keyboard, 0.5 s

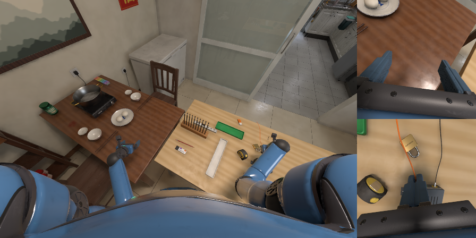R 605 820 295, 25 95 20, 96 -21 -21, 4. L -333 784 351, 0 68 74, 100 -2 1, 94. Base. Camera 931, 0 82 58, 100 0 0

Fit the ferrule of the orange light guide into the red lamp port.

R> a15 f52 w38 k8 e16 j15 x4
